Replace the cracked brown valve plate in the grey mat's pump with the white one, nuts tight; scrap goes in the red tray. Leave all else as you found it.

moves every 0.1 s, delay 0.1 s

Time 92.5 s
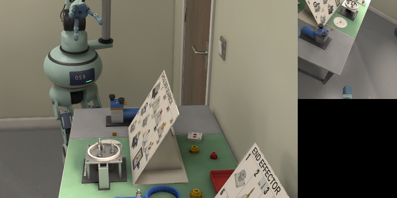C523 R423623744522550416402513483142t500418647i571541647m429541647e393550872

hold
R500496500
R500489499e500491500
R501484499e500483498
R501485498e501482498
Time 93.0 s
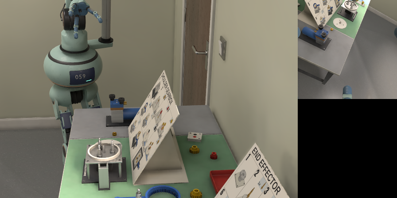C523 R423619744522550416402514483142t500418647i571541647m429541647e393549872

R500496499e501490499
R499501502
hold
hold
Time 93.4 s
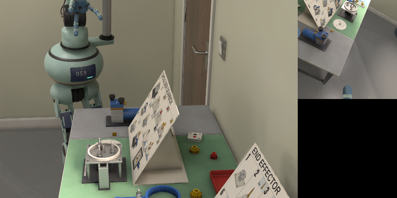C523 R423617744522550416402513483142t500418647i571541647m429541647e394544871

hold
hold
hold
B500498502
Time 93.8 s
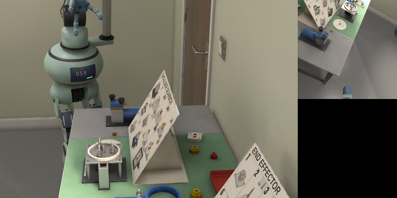C523 R423617744522550416402513483142t500418647i571541647m429541647e393544872

B501495504
B502492506
B502490507
B502489509
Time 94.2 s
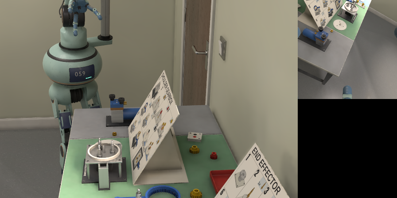C523 R422617743523550416403513482142t500418647i571541647m429541647e392544870

B502487511
B503484512
B504481514
B504480516
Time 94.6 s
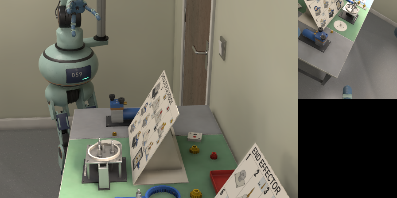C523 R421617740525550417403513478142t500418647i571541647m429541647e386544867

B504478517
B505476518
B505474520
B505472522
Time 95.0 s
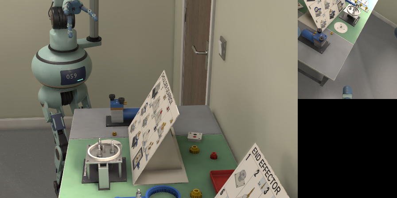C523 R418617735530550419405513473142t500418647i571541647m429541647e377544860

B506471523
B507469524
B507468525
B507467526
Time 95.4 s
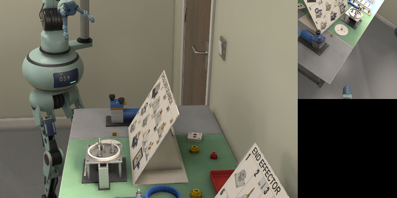C523 R416617727536550421407513466142t500418647i571541647m429541647e366544850

B507466527
B507464528
B507463528
B508463529
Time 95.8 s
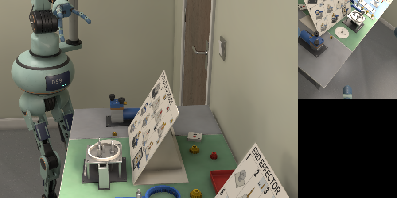C523 R413617719542550424410513459142t500418647i571541647m429541647e354544837

R500500500 B508462530
B508461531
B508460531
B508460531
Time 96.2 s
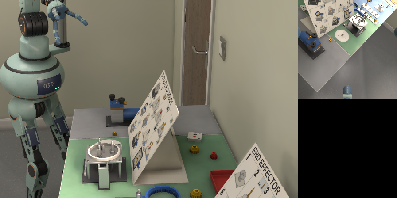C523 R411617710549550429414513451142t500418647i571541647m429541647e341544822

B508461530
B508461531
B509461531
B509460531
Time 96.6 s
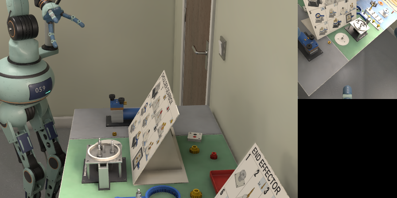C523 R410617700556550434419513443142t500418647i571541647m429541647e330544805

B508461530
B507462530
B508462529
B508463528
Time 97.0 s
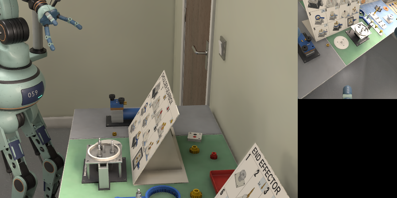C523 R410617690562550439425513435142t500418647i571541647m429541647e321544787

B507464528
B507465528
B507467526
B507468525
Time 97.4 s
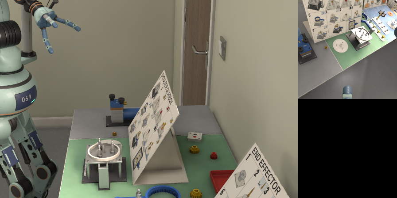C523 R411617681567550445431513429142t500418647i571541647m429541647e313544769

B506469524
B506470523
B506472522
B505474521
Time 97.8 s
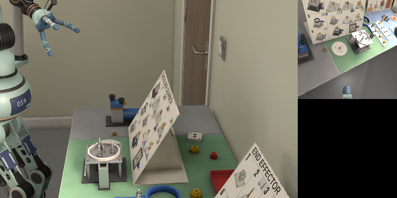C523 R412617673570550450436513424142t500418647i571541647m429541647e308544754

B505475519
B504477518
B504479516
B504481515
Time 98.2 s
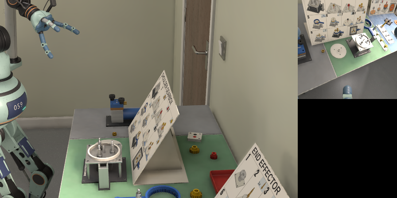C523 R414617667573550454441513421142t500418647i571541647m429541647e305544742

B503483513
B503486511
B502488509
B502490508
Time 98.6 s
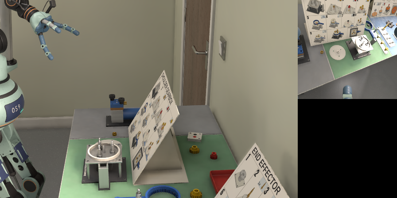C523 R415617663575550457444514418142t500418647i571541647m429541647e303544733

B501492507
B501494505
hold
B501499501
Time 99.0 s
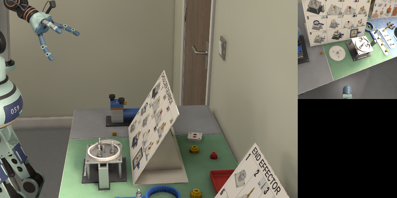C523 R416617662576550458445514417142t500418647i571541647m429541647e303544729

B501498502
B502495504
B504492506
B506489508
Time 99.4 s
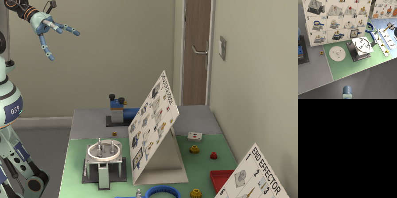C523 R416617661576550459446513417142t500418647i571541647m429541647e303544727

B507487511
B508484514
B510481516
B511479518
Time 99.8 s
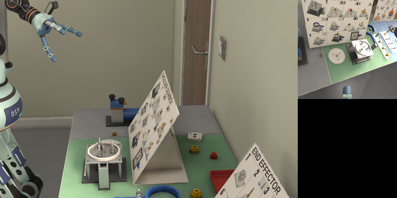C523 R420617658578550461449513415142t500418647i571541647m429541647e304544720

B512477520
B514474522
B515472523
B516470525
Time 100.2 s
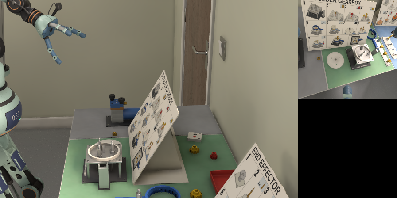C523 R426617652580550466454513412142t500418647i571541647m429541647e306544708

B517469526
B517467528
B518466529
B519465531
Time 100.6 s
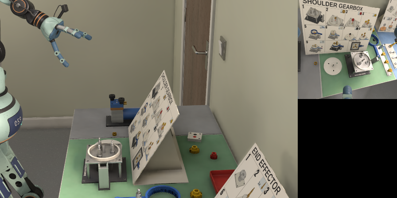C523 R434617644582550473462513409142t500418647i571541647m429541647e310544691

B520464531
B521462532
B521462532
B521462533
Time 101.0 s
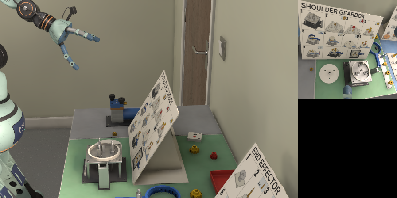C523 R445617637585550481471513405142t500418647i571541647m429541647e317544671

B521461533
B521461532
B521462532
B520463532
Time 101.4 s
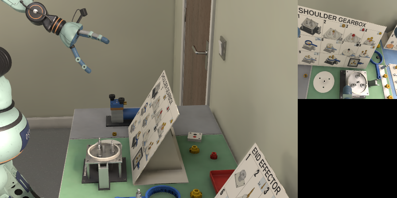C523 R457617630586550490481513403142t500418647i571541647m429541647e326544651

B520463532
B520463531
B519464530
B518466529
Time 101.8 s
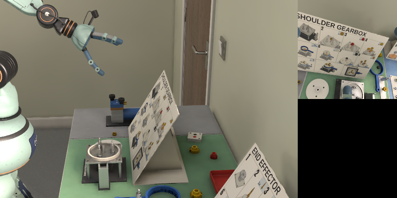C523 R469617625587550498490513401142t500418647i571541647m429541647e336544633

B518468528
B517470526
B515471525
B514473523
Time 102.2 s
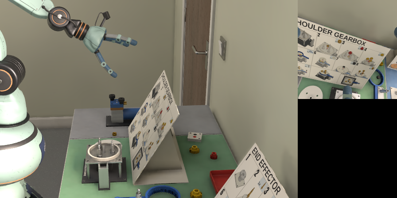C523 R479617622586550505498513401142t500418647i571541647m429541647e347544618

B513475521
B512477519
B511480517
B510482515
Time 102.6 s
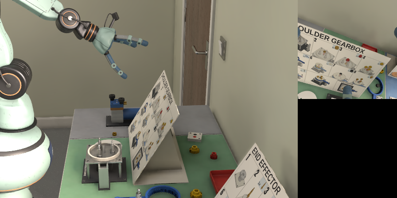C523 R487617620586550511505513401142t500418647i571541647m429541647e356544607

B508485513
B506487511
B505490509
B504493506
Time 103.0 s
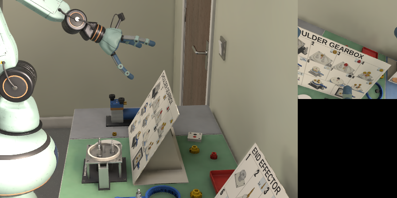C523 R492617619585550514509513401142t500418647i571541647m429541647e362544601

B502496503
hold
hold
hold
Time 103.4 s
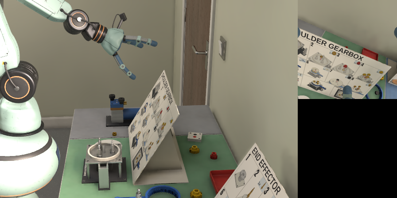C523 R493617618585550515509513401142t500418647i571541647m429541647e364544599

hold
hold
R505509509495496504500t500508500i493496500m507496500
R509519520489491508500t500512500i490494500m510494500
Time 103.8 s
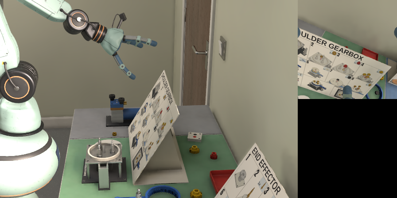C523 R494617619585551515510513401142t500418647i571541647m429541647e364544599

R512527531484486512500t500511500i490495500m510495500
R511533539481482514500t500508499i491495499m509495499
R506536543482479514500t500506500i491495500m509495500
R500537546483478514500t500505500i491494500m509494500
